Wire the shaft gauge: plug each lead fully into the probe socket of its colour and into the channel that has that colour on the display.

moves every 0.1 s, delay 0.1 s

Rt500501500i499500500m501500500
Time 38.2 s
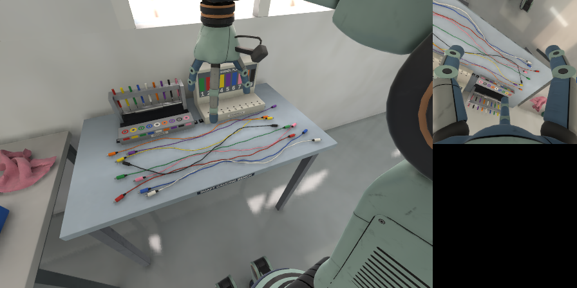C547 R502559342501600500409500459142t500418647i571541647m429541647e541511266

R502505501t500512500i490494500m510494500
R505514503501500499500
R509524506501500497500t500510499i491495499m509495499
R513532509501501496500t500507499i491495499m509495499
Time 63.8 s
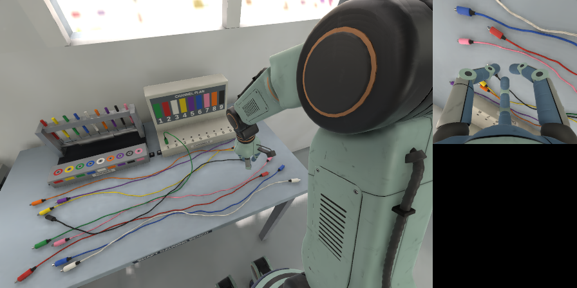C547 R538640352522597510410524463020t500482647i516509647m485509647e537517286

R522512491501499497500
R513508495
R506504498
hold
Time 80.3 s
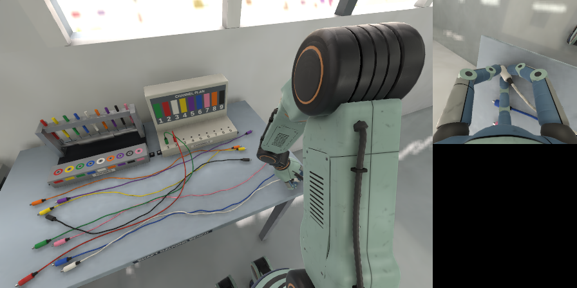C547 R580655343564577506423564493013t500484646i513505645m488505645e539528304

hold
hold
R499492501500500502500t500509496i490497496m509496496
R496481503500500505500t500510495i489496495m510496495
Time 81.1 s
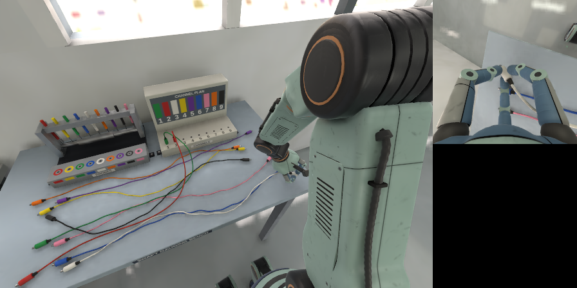C547 R574644346554584506417555491011t500486645i512506645m488506645e540520292

R453488518497498514500t500512494i485492492m515491491
R452492518498498513500t500513493i484491491m516491490
R453494518498498513500i484491490m517491490
R452495518498498513500
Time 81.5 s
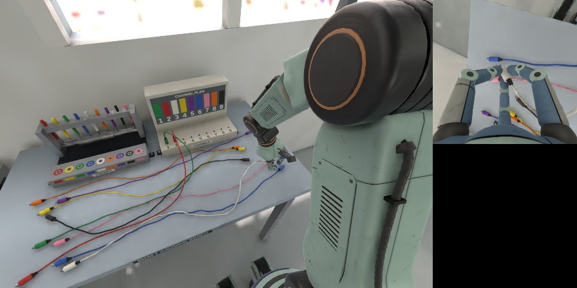C547 R553639354537593505408537487010t500487645i512506645m488506645e538519290

R452495519498498513500
R452495518497498513500
R453496518497498512500
R452495518498498512500
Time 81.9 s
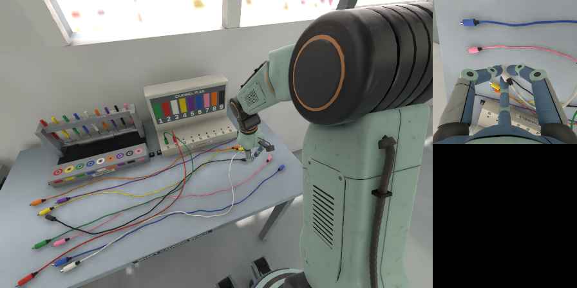C547 R532637362519598502403519483010t500487645i512506645m488506645e534522294

R453495518498499513500
R453496518497499513500
R453496518497498513500
R453496518497498512500
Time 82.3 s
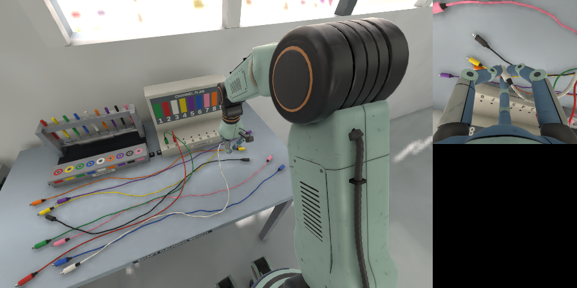C547 R510634370501600498402501481010t500487645i512506645m488506645e530527300

R453496518497498512500
R453497518497498513500
R453497519497498513500
R454498520497498513500t500514492i484492490
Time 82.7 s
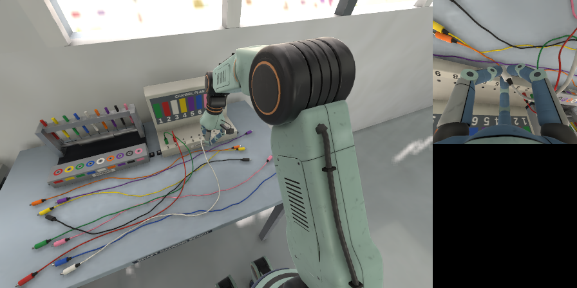C547 R489632378483598494404482478010t500487645i512506645m488506645e526535308

R455502523497498513500
R458505525497498513500
R465509526496499512500
R475512525497499510500
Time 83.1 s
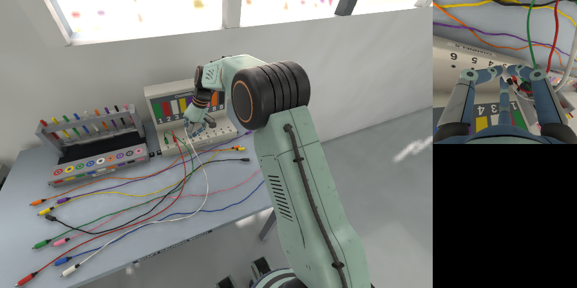C547 R470632388465593489410464476010t500487644i512506645m488506645e520549319

R484511520498499507500
R491507512499500504500
R496504505
R499502502500500501500t500513494i482490489m518490489
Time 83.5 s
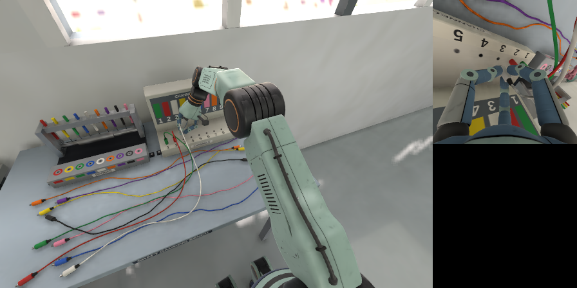C547 R463636395458589486414455476010t500487644i512506645m488506645e519558325

R500501501500500501500
hold
hold
R503506496499500502500
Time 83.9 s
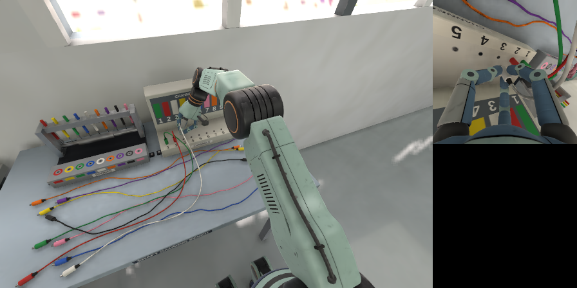C547 R463636395457589486414454476010t500487645i512505645m488506645e519558325

R505511493498500503500t500514492m519490488
R503510495
R500508499
R498507501
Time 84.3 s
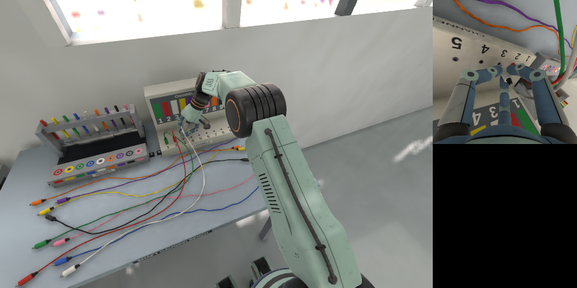C547 R464640393454588484416452477010t500487645i512506645m488506645e520558326

R498506501
R498506500501500496500
R499508499502500492500
R498510499503500489500
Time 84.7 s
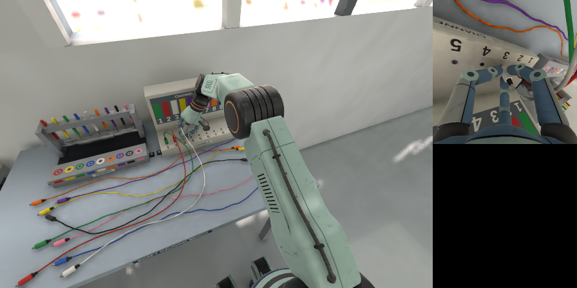C547 R463642394458589485414455476010t500487645i512506645m488506645e518559326

R498510500504500488500
R499510500503501491500
R500508500501501495500
R500508500500500497500
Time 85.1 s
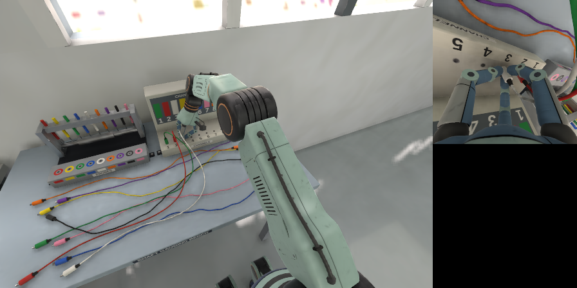C547 R463643394469595490409468475009t500488644i512506645m489507645e515559325

hold
hold
R500504500t500512494m518489489
R500500500t500507496i487493493m512493493
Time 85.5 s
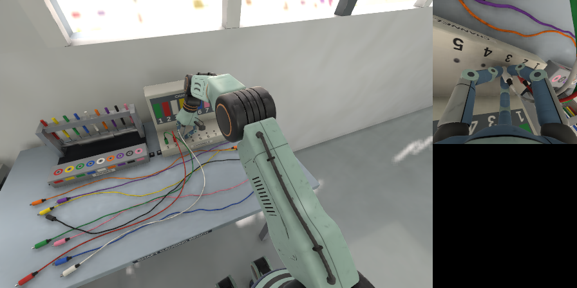C547 R463643394471595490408469475009t500488644i512506645m489507644e515559324

R500498499t500498500i498500499m501499499
R501496499t500492502i506505502m493504502
R504489501500500499500t500491502i508506502m493505502
R509482503500500498500i508506502m493505502
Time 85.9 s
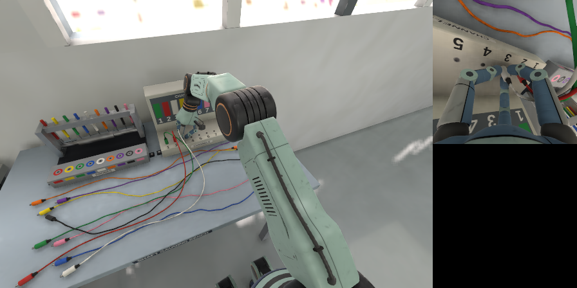C547 R464642393471595489408470475018t500483646i514508646m485508646e515558323

R520478504501500494500i504502501m497503501
R531478506503500490500t500501500i500499500m500501500
R541485502504501487500t500501500i499499500m501499500
R546495496504502486500i498499499m501499499
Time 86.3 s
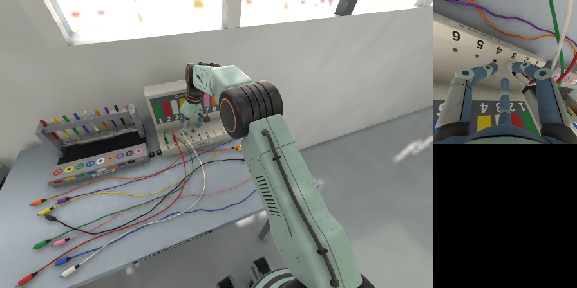C547 R474633395481598492405480474028t500478647i519511647m481512647e519552321

R549502492504503486500t500501500i498500500m501499500
R549506489504503487500
R548508487504503487500t500504498i495497498m505497498
R548510486503503487500t500502500i498499500m502499500
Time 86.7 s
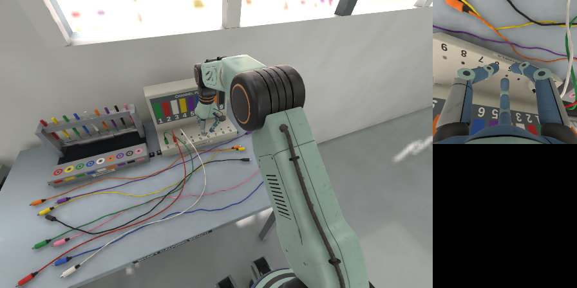C547 R496634392500600499403500478025t500480647i517511647m482510647e524541315

R547511487503503487500t500503499i497498499m504498499
R545513488503502488500t500499501i501501501m499501501
R540516489503502489500t500503499i496498499m504498499
R533516492502502491500t500499500i501500500m499500500
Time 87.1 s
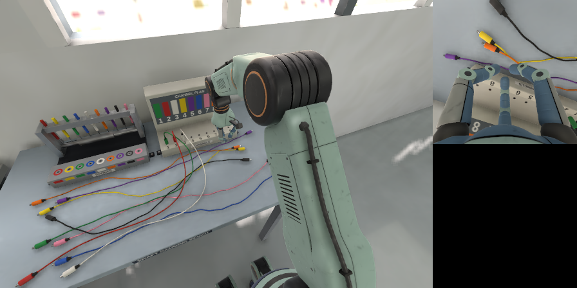C547 R516639386518598503403518482020t500482646i515509646m485509646e528536311

R521514496501501494500t500500501
R511510498500501496500t500499501i502501501m498501501
R505506499
hold
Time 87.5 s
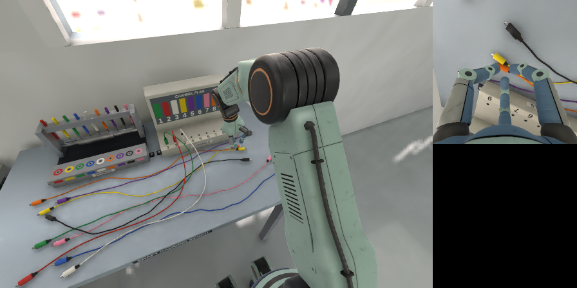C547 R525644384526596504405526484020t500482647i516509646m484509646e528537312

hold
hold
hold
R495505503502501495500
R489511505503503490500
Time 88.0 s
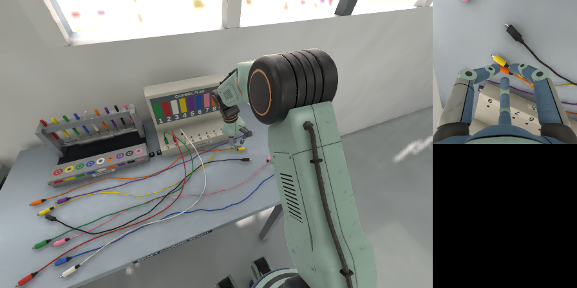C547 R524645385529596505406529485021t500482647i516509647m484509647e527538312

R486514506502503487500
R488514505502503487500
R493516503502502485500
R500517501502501484500t500498500i501501500m499501500
